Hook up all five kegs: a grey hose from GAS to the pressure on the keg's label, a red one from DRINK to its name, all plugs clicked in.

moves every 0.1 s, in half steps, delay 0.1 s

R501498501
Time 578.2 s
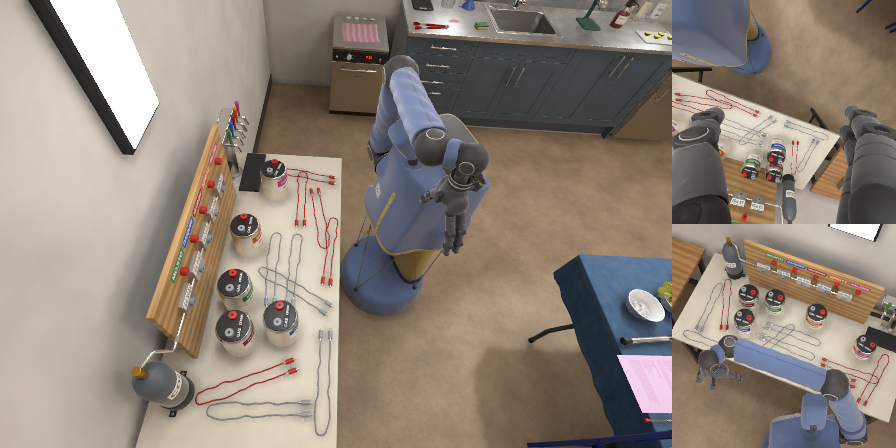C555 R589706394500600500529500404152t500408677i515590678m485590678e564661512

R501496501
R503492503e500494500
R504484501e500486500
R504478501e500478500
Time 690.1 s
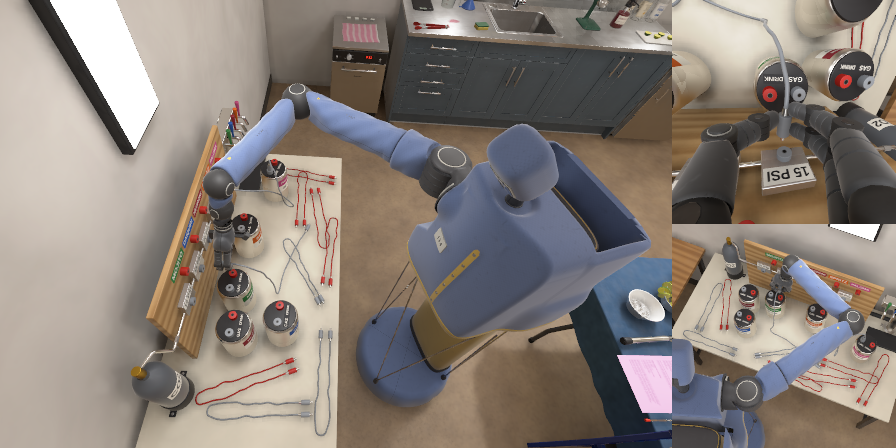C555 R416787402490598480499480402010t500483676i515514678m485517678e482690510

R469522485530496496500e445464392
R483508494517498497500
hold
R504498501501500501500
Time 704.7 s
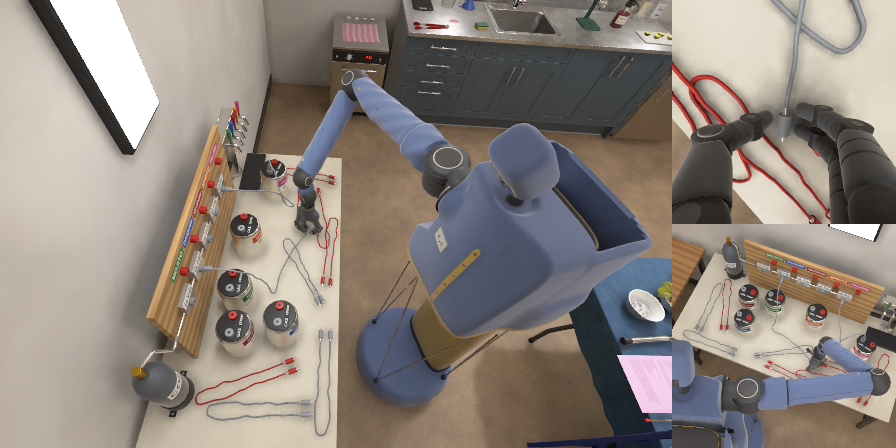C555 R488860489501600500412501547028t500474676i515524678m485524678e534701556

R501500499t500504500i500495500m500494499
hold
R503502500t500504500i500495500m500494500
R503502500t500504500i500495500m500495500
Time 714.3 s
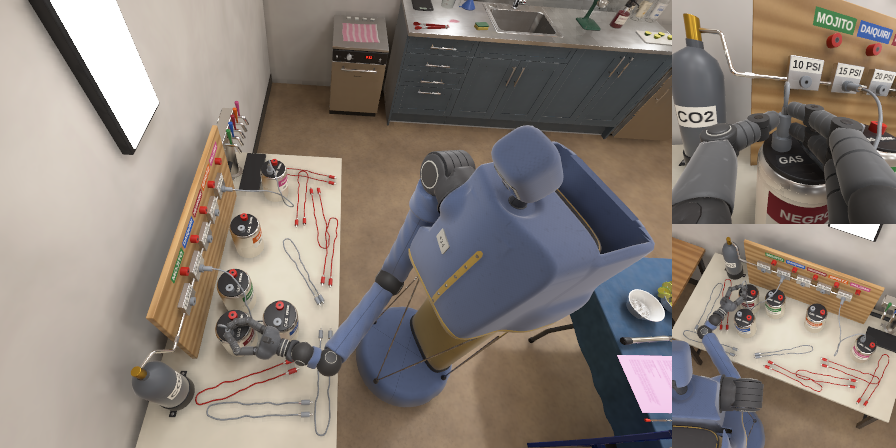C555 R427808343404496526526495596009t500483676i515513678m485517678e577827404

R504492499
R504492499
R504492499
hold
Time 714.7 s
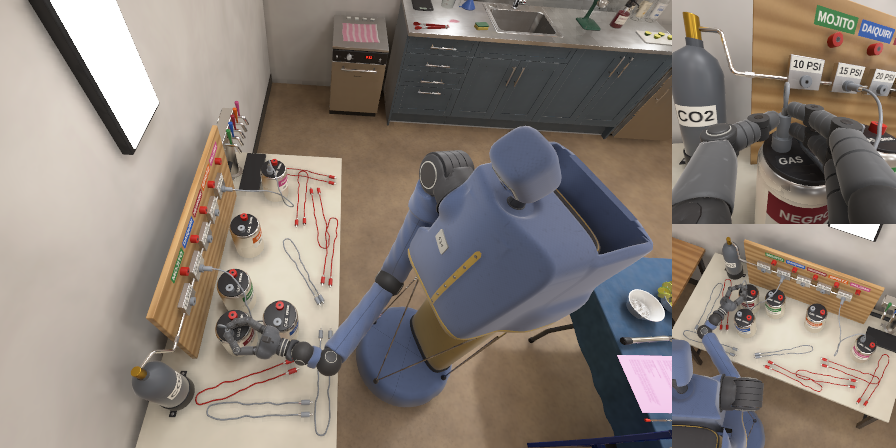C555 R427808343403497526526494596009t500483676i515513678m485517678e577827404

hold
Rt500521490i500484492m500481492
R506494497t500510495i500495496m500491496
R506496497t500496500i500507500m500503499
Rt500491501i500511501m500507500
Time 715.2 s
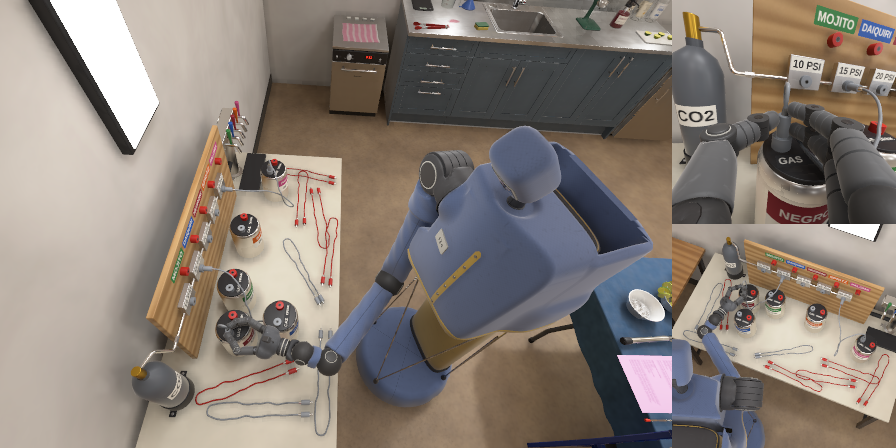C555 R427808343403498526526494596011t500483676i515514677m485518678e577827404

R510494496t500491501i500511501m500507500
R517494495i500506501
R528494492t500498500i500502500m500502500e497502508
R534496489e498502510
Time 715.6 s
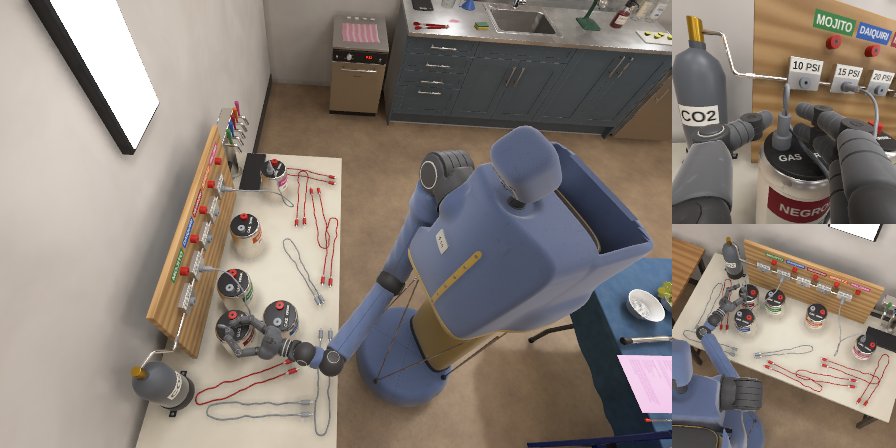C555 R430807342403498526526494596028t500474677i515524678m485524678e578827404

R524498493e501500504
hold
hold
hold
R524492493
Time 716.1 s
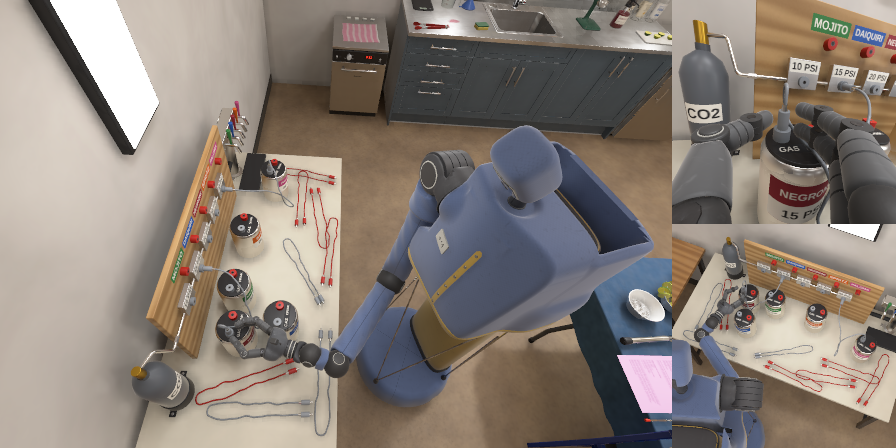C555 R433807341403497526526494596028t500474676i515524678m485525678e579828405

R548486487e520502497
R570482480e523504500
R585480476e517504506
R601480472e518504505
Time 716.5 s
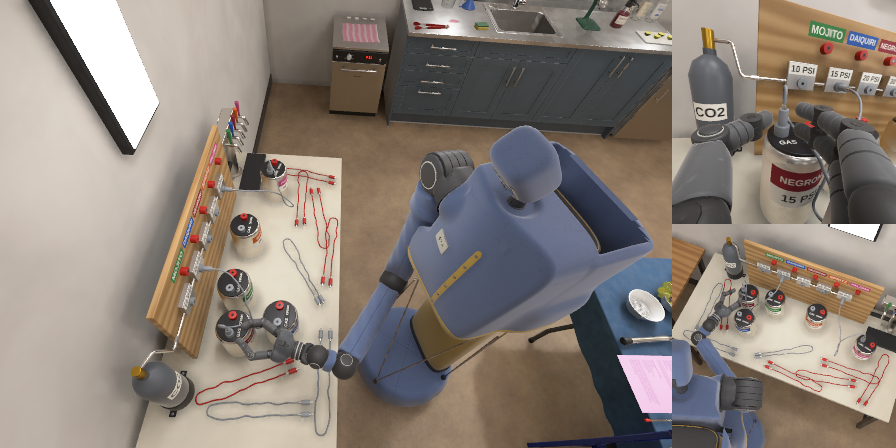C555 R442805339403498526526494596028t500474676i515524678m485525678e583828406

R605480471503498500500e535504508
R584484480517482500500e564512549
R557490495531464503500e579516605
R542496506537456503500e549514648
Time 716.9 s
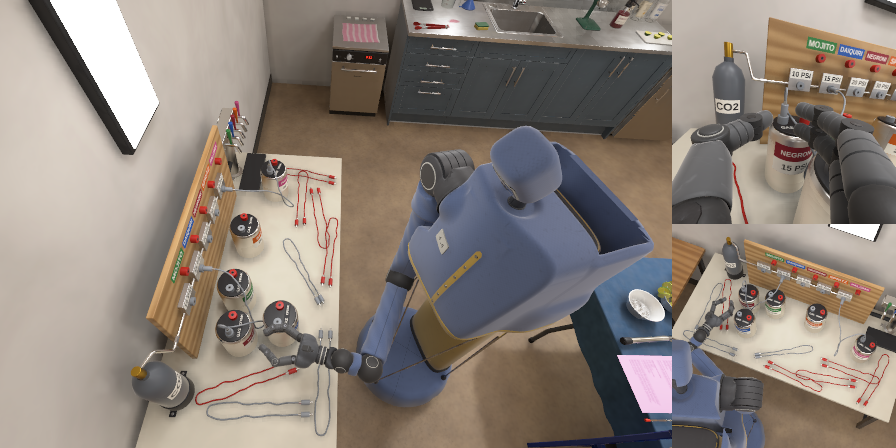C555 R460801333403498523523492597028t500474676i515524678m485525678e591830410

R535498508535456505500e500506664
R531502509535456508500
R530504510534458509500
R531502509534460509500
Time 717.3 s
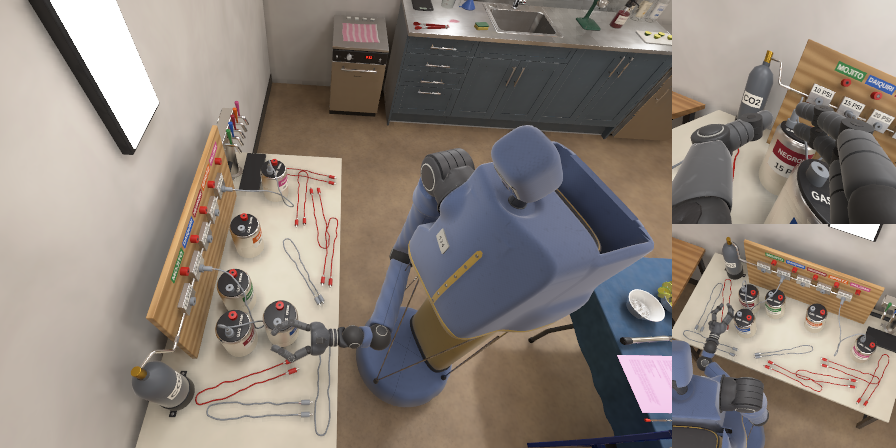C555 R469801334401493488491465593028t500474676i515524678m485525678e595831442

R531502512532460510500
R529504513529462513500
R529506516528462515500e427440654
R529506516528460515500
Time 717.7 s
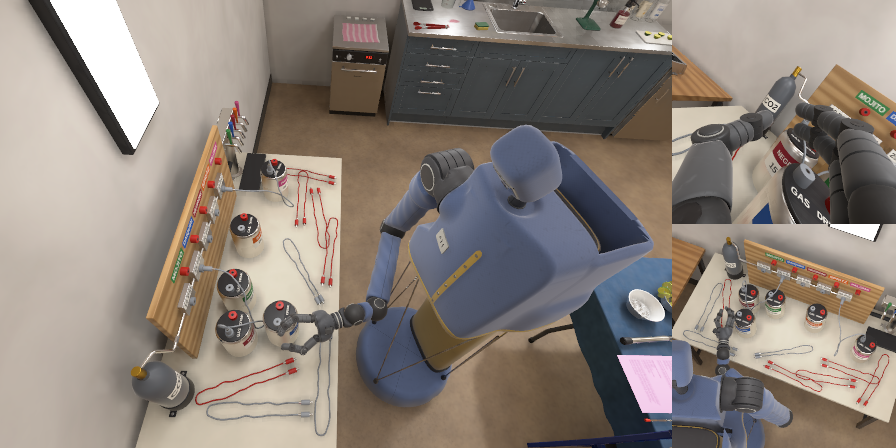C555 R475802336408493460471444577028t500474676i515524678m485525678e585825473

R528506517528460517500
R529510519529460519500
R529510522528458520500
R529510522528456523500
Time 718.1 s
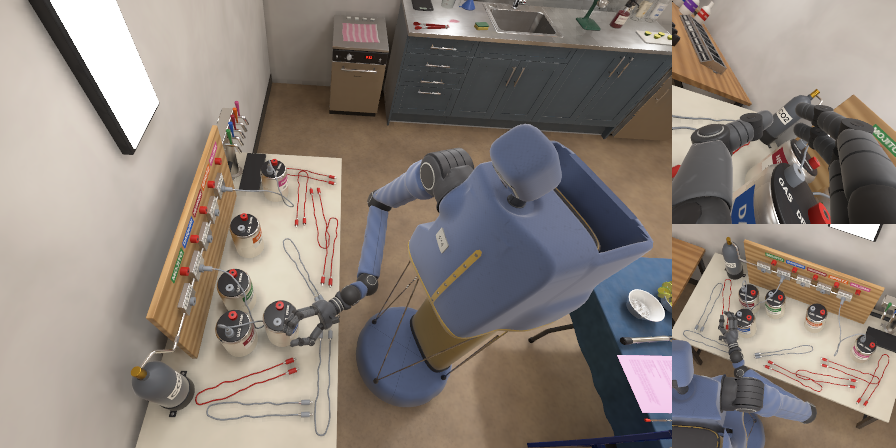C555 R482804339423494436461426555028t500474676i515524678m485525678e571810501

R529512525528452526500
R531514529529450527500
R531516532532448527500
R528518534532446530500
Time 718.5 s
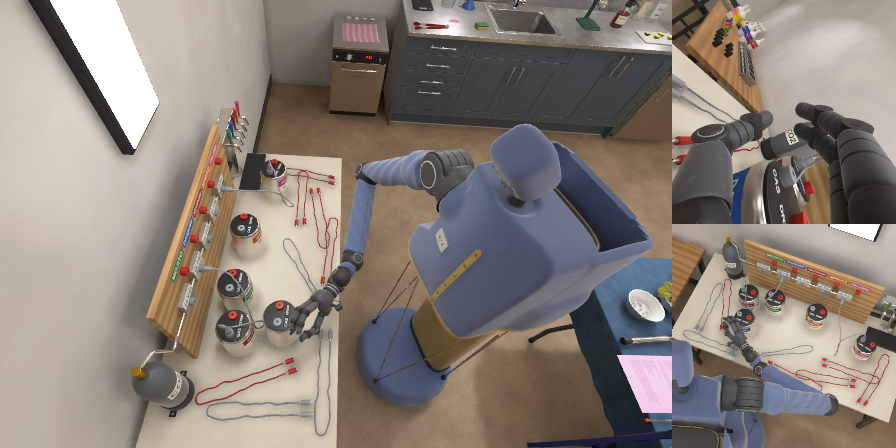C555 R488807344448497414462411526028t500474676i515524678m485525678e555788523

R526520539532444530500e417376561
R525520540532444530500
R521520541532444530500
R516522543532444530500
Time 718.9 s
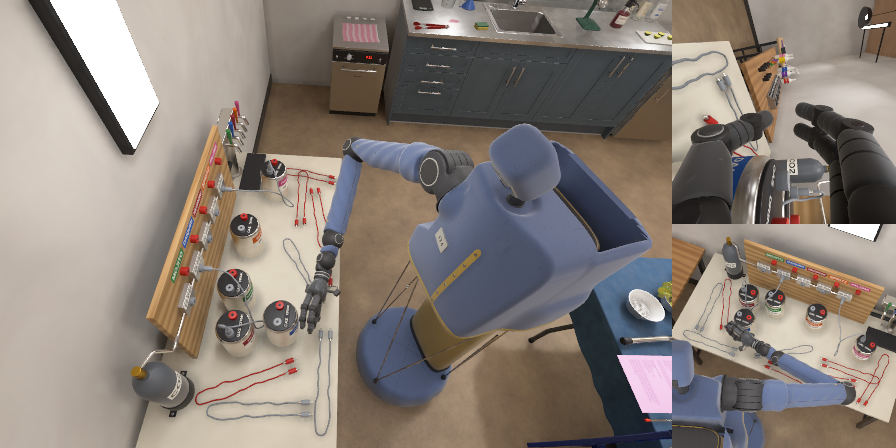C555 R495812352482511402480402493028t500474676i515524678m485525678e539765535

R515524544532444530500
R512524544529444530500
R511524545529442530500
R508524545531444532500
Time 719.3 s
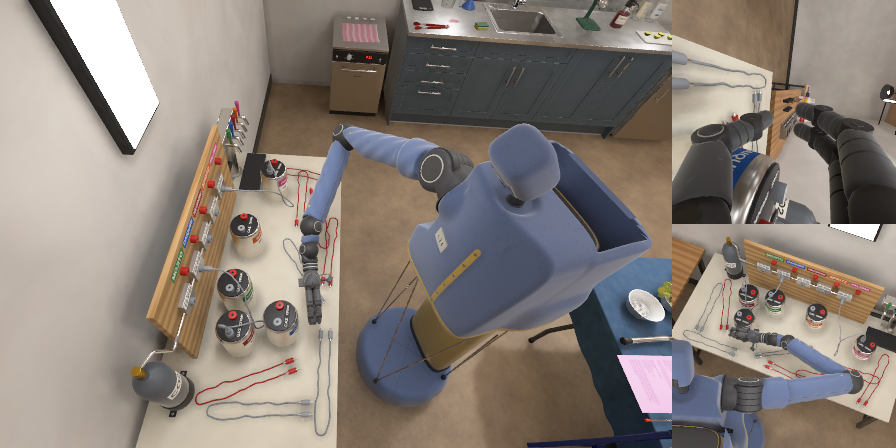C555 R499817360511529405505404472028t500474676i515524678m485525678e527751537

R508524545531444532500e423456463
R508524545531444532500
R505526545531444534500
R506526544529442536500
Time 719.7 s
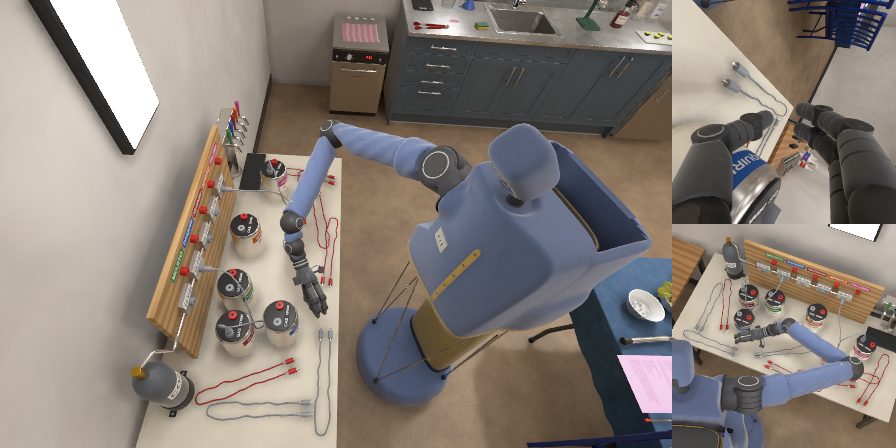C555 R502825371539554426543418462028t500474676i515524678m485525678e513743530

R505526543528442537500
R505528543528442537500
R506530541523442539500
R506530541521440541500
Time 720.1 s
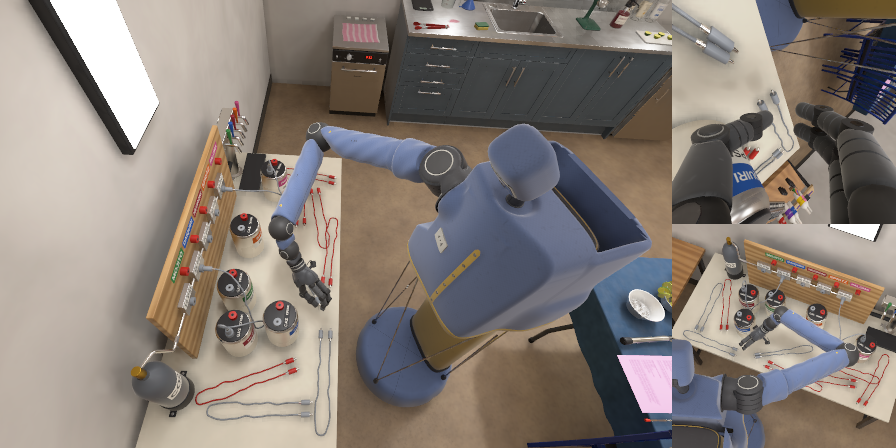C555 R503832381545577455576440474028t500474676i515524678m485525678e500739520

R508530540518440544500
R507532535515438544500e461490454
R507534530515438544500e454476453
R505532526513440545500e444452445
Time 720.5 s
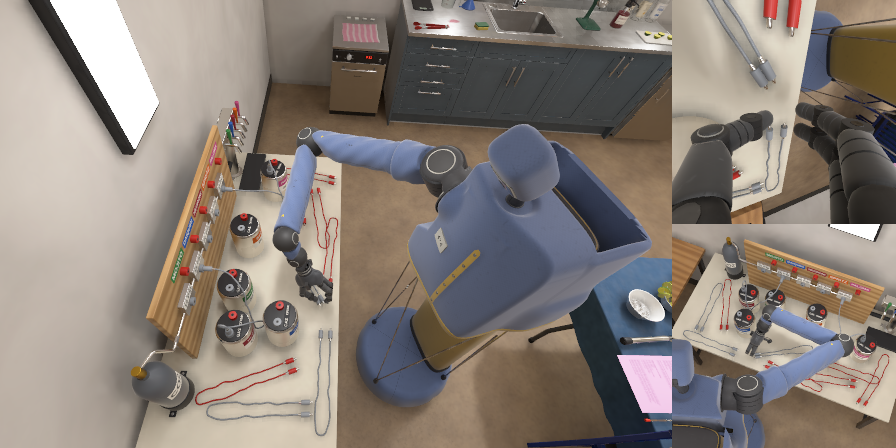C555 R504838389535591479593464501028t500474676i515524678m485525678e491737510

R507532518512440544500e443450441
R505532514511440543500e454470441
R506522509508458531500e472490457
R503508503504482513500e489496480
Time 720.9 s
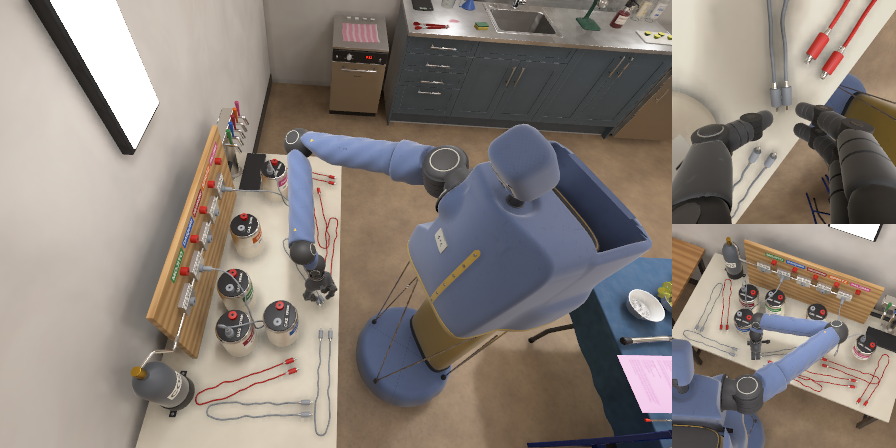C555 R504847395506600498589496546028t500474676i515524678m485525678e480729498

hold
hold
R508510511501502501500
R512522524501504501500
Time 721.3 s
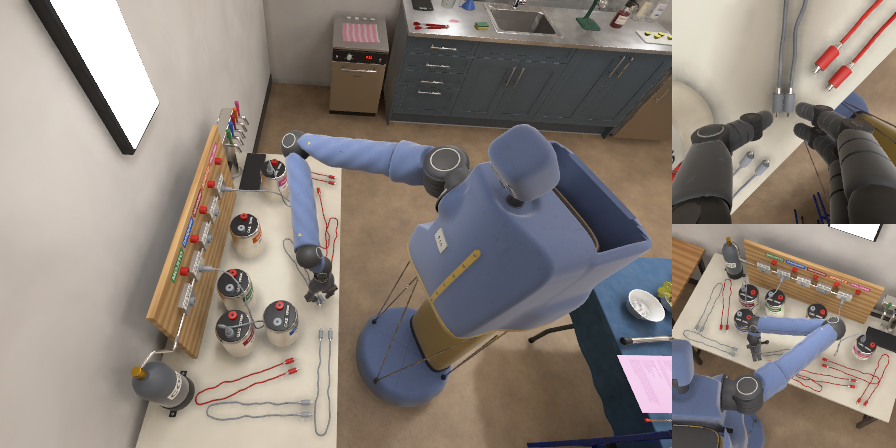C555 R504849396500600500585500553028t500474676i515524678m485525678e479729495

R514530531500504500500
R512528530500504500500
R510528519
R503524506499502501500
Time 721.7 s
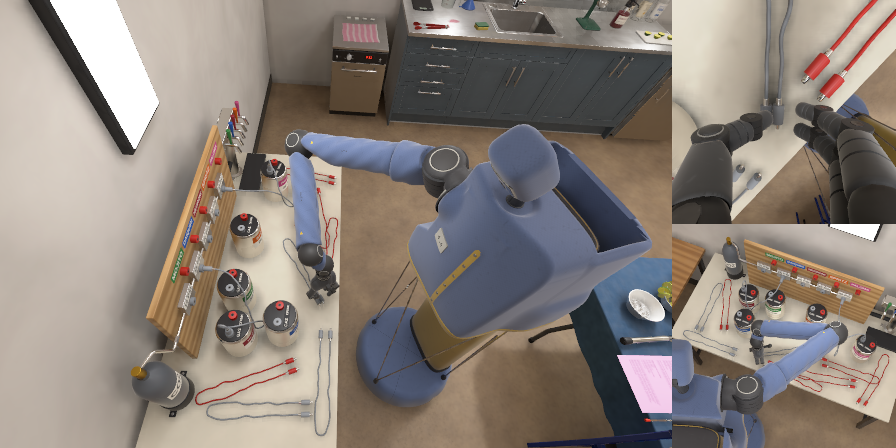C555 R506854401500600500586500551028t500474676i515524678m485525678e482731500

R497522497
R493518493
R494510494
hold
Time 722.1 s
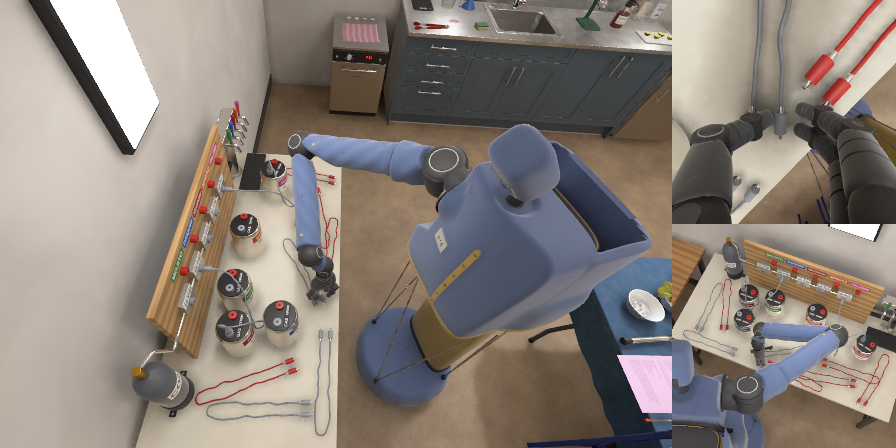C555 R506860402500600500586500550028t500474676i515524678m485525678e484734501

hold
hold
hold
hold
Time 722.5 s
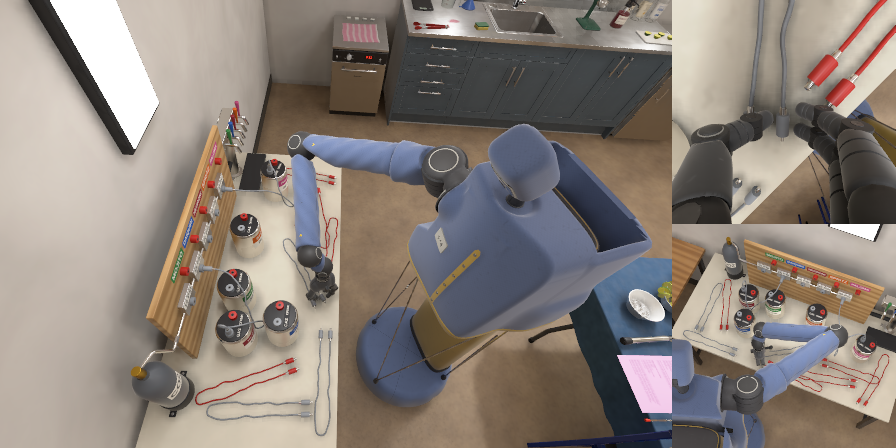C555 R505861402500600500587500550028t500474676i515524678m485525678e484734501

R503500497t500503500i500496500m500496500
Rt500504500i500495500m500495500
R501502499t500504500i500495500m500495500
R501502499t500504500i500495500m500495500
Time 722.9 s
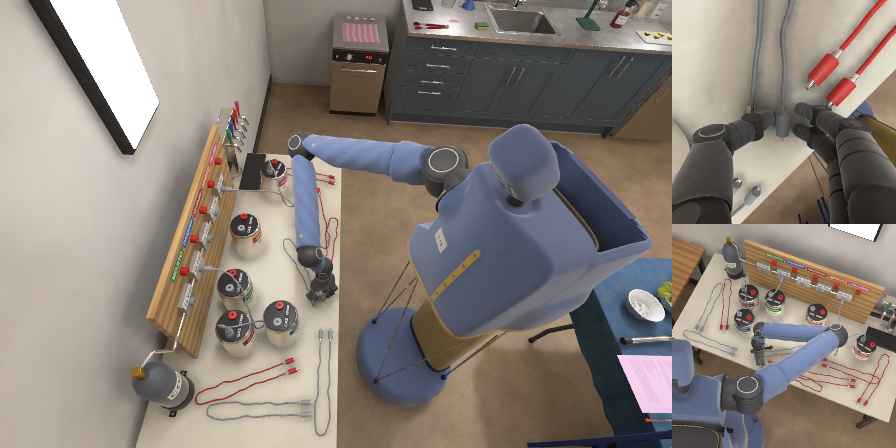C555 R506861402500600500586500550023t500477676i515521678m485522678e484735501

Rt500504500i500495500m500495500
Rt500504500i500495500m500495500
Rt500499500i500495500m500499500
Ri500495500
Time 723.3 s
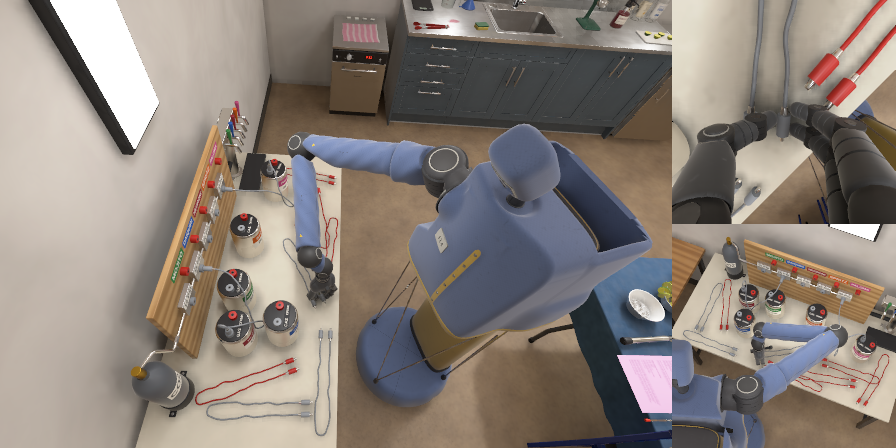C555 R506861402500600500586500550015t500480676i515517678m485518678e484735501

Ri500495500
Ri500495500
R501500499t500504499i500497499m500497499
R501498499t500514495i500491496m500489496
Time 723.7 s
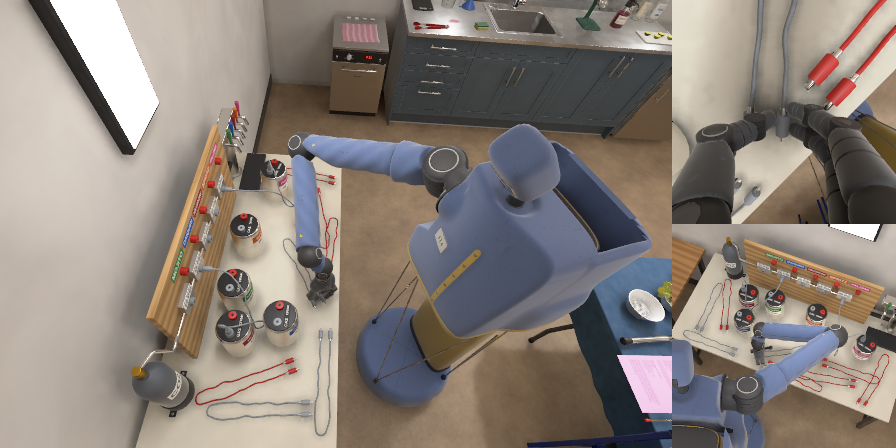C555 R506861402500600500587500550014t500478676i515512678m485518678e484735501

Rt500523490i500485493m500482493
R503492500t500525489i500481491m500480492
R503482500t500524489
R501468499
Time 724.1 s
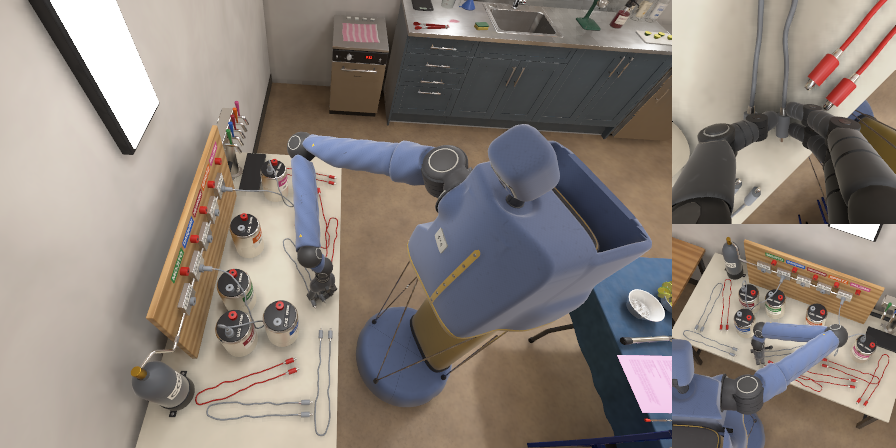C555 R506861402500600500587500550010t500482676i515511678m485516678e484735501

R501452499e493470504
R501444499
R501462499
hold
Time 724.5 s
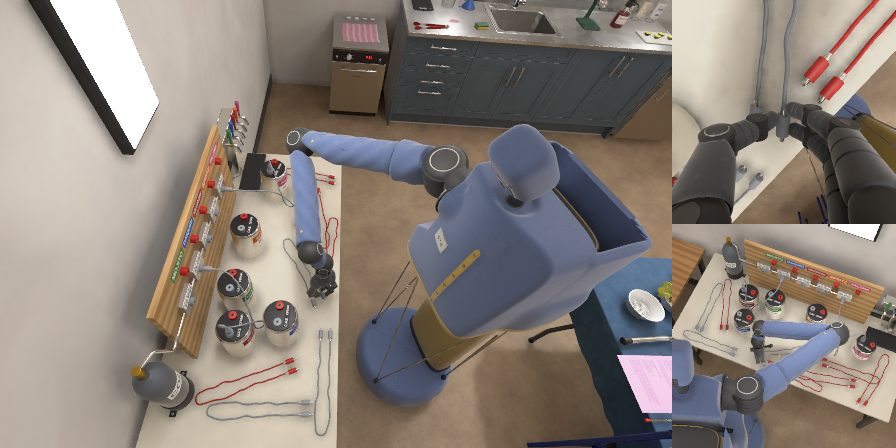C555 R505854402500600499586501550009t500482676i515511678m485516678e482729501

hold
hold
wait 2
R504496499
hold
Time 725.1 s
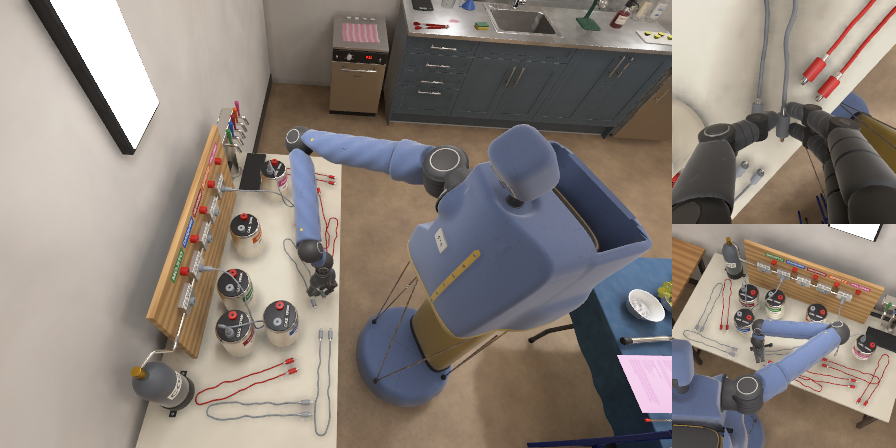C555 R505851402500600500587500550009t500482676i515511678m485516678e482729501

hold
hold
R497476503501514499500
R489454508501528499500
R471436519500538500500
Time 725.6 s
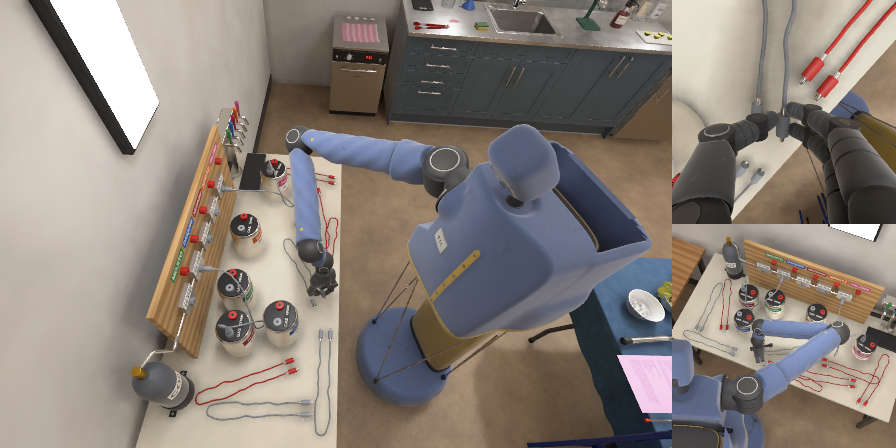C555 R505849402500600500588500547009t500482676i515511678m485516678e482728502

R458430532500546500500
R440424544501552499500
R427424551501556499500e532434564
R417426555501556499500
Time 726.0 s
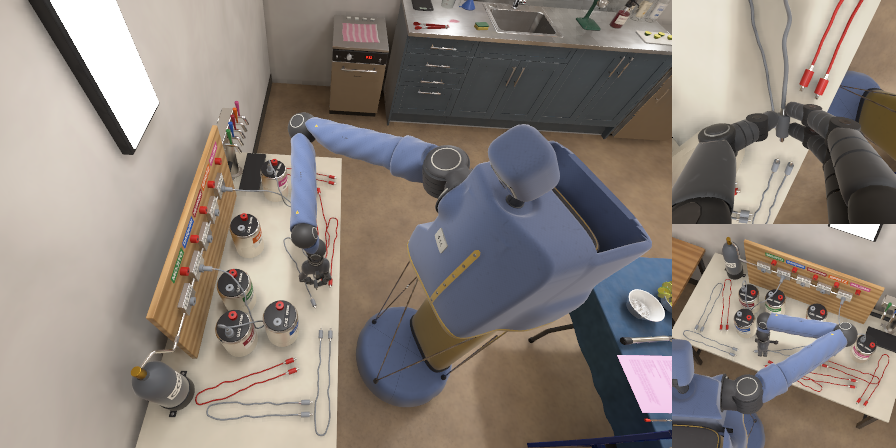C555 R498837407500600499598500521009t500482676i515511678m485516678e486718512

R414432558501554499500
R413434559503552500500
R414436561503550500500
R413438562503550500500
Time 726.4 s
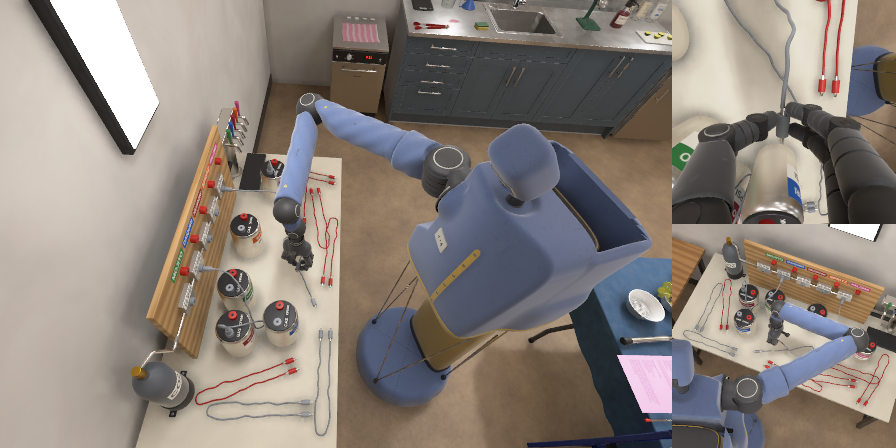C555 R478820422501600499597499476009t500482676i515511678m485516678e493706524

R411440564503550500500e529462536
R411440561503550500500
R409438561503550500500
R410442562503550500500
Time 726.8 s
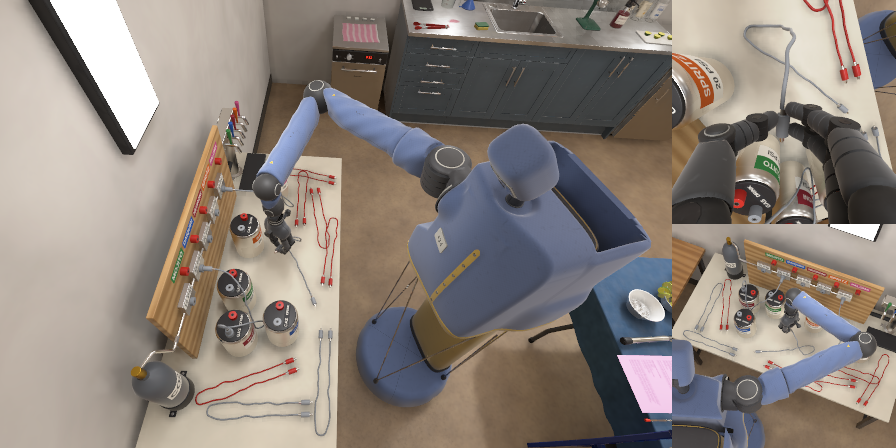C555 R458807435502600499581498442009t500482676i515511678m485516678e499698531

R408444564501552501500
R407446562503554500500e503470503
R409450561503554500500
R410456554503552500500
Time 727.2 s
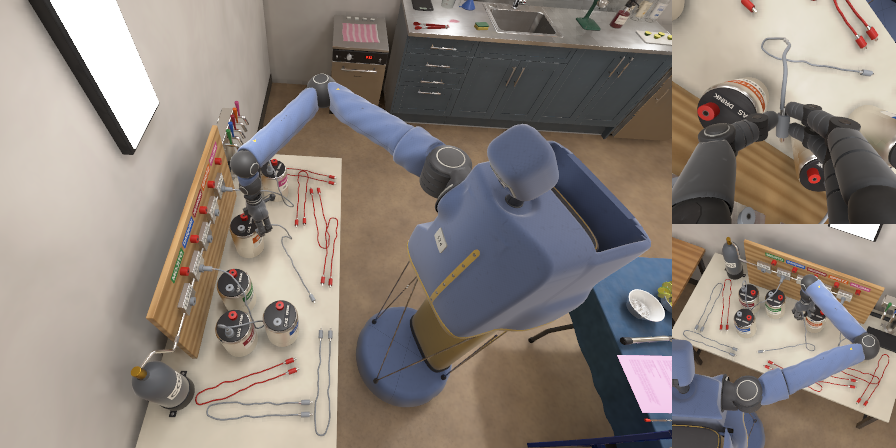C555 R441797447502600499557498418009t500482676i515511678m485516678e502693534

R417468547503550500500
R426480536504546501500
R435492527504542501500e470416460
R447504518503536500500e465408456
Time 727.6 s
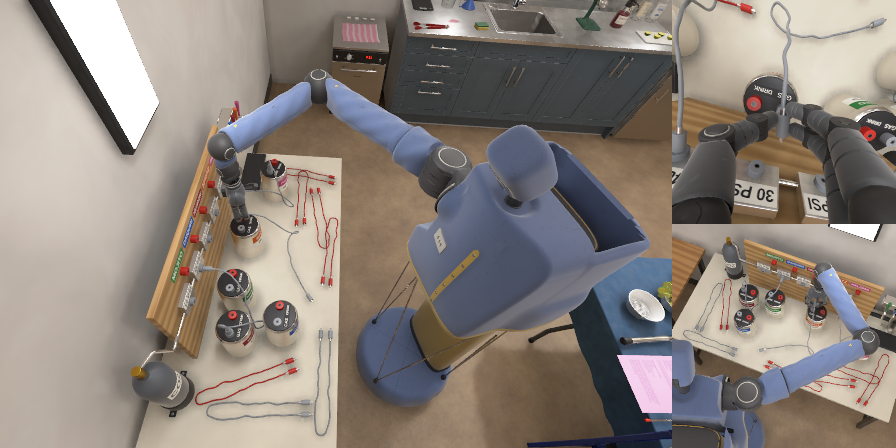C555 R422790459503600499522498402009t500482676i515511678m485516678e498689530

R450508515503534500500e468428458
R469508511503522500500e479470473
R491502503
hold
